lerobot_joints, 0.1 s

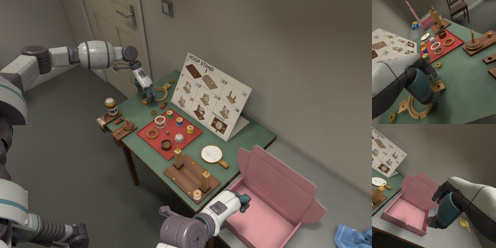R joints 69 78 -49 126 52 -48 34, 667 -324 325, 34 3 -94, 88 34 33, 56, tips 21 20 153, 30 96 155, 6 96 154. L joints 51 71 -44 76 114 -64 -78, 623 581 49, 0 -1 -100, -44 90 0, 50, tips 21 -23 153, 34 -93 154, 10 -93 155. Torso joints 509. Base. Camera 430 -628 1164, 22 62 -75, 93 -36 -3
{"right_j1.pos": 68.8, "right_j2.pos": 78.0, "right_j3.pos": -48.8, "right_j4.pos": 125.9, "right_j5.pos": 51.7, "right_j6.pos": -48.0, "right_j7.pos": 34.3, "right_grip.pos": 47, "right_thumb_x.pos": 21.5, "right_thumb_y.pos": 20.0, "right_thumb_z.pos": 153.4, "right_index_x.pos": 29.6, "right_index_y.pos": 96.0, "right_index_z.pos": 154.8, "right_middle_x.pos": 5.9, "right_middle_y.pos": 96.2, "right_middle_z.pos": 154.5, "left_j1.pos": 51.5, "left_j2.pos": 71.1, "left_j3.pos": -44.4, "left_j4.pos": 76.0, "left_j5.pos": 114.3, "left_j6.pos": -64.0, "left_j7.pos": -77.7, "left_grip.pos": 42, "left_thumb_x.pos": 21.5, "left_thumb_y.pos": -22.7, "left_thumb_z.pos": 153.3, "left_index_x.pos": 34.0, "left_index_y.pos": -92.7, "left_index_z.pos": 154.3, "left_middle_x.pos": 9.5, "left_middle_y.pos": -92.8, "left_middle_z.pos": 154.6, "t1.pos": 508.8, "forward.pos": 0.0, "left.pos": 0.0, "turn_left.pos": 0.0}

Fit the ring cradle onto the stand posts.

{"right_j1.pos": 69.0, "right_j2.pos": 78.1, "right_j3.pos": -48.7, "right_j4.pos": 126.0, "right_j5.pos": 51.8, "right_j6.pos": -48.2, "right_j7.pos": 34.2, "right_grip.pos": 47, "right_thumb_x.pos": 21.5, "right_thumb_y.pos": 20.2, "right_thumb_z.pos": 153.4, "right_index_x.pos": 29.6, "right_index_y.pos": 96.2, "right_index_z.pos": 154.8, "right_middle_x.pos": 5.9, "right_middle_y.pos": 95.7, "right_middle_z.pos": 154.5, "left_j1.pos": 51.3, "left_j2.pos": 71.1, "left_j3.pos": -44.6, "left_j4.pos": 76.1, "left_j5.pos": 114.5, "left_j6.pos": -63.6, "left_j7.pos": -78.0, "left_grip.pos": 42, "left_thumb_x.pos": 21.8, "left_thumb_y.pos": -23.1, "left_thumb_z.pos": 153.3, "left_index_x.pos": 34.0, "left_index_y.pos": -92.7, "left_index_z.pos": 154.2, "left_middle_x.pos": 9.5, "left_middle_y.pos": -92.8, "left_middle_z.pos": 154.5, "t1.pos": 507.6, "forward.pos": 0.0, "left.pos": 0.0, "turn_left.pos": 0.0}
